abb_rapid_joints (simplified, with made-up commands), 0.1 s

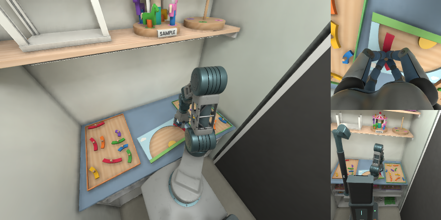R joints 49 -31 10 140 0 30 -88, 411 -204 82, 0 0 -100, 35 94 0, 7, tips 0 -12 157, 13 0 157, 0 14 158, -13 0 157. Torso joints 571. Base. Camera 11 127 784, 62 -30 -73, -44 -90 0
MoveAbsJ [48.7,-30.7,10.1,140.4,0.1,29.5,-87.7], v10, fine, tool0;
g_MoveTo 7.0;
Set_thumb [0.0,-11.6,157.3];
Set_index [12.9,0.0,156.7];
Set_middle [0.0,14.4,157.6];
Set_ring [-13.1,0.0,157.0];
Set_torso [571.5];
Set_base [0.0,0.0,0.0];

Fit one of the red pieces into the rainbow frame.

MoveAbsJ [50.9,-31.4,11.6,140.1,0.0,28.3,-94.0], v100, fine, tool0;
g_MoveTo 0.0;
Set_thumb [0.0,-2.3,152.5];
Set_index [-0.1,2.0,149.7];
Set_middle [0.0,-1.7,148.9];
Set_ring [0.9,2.0,149.1];
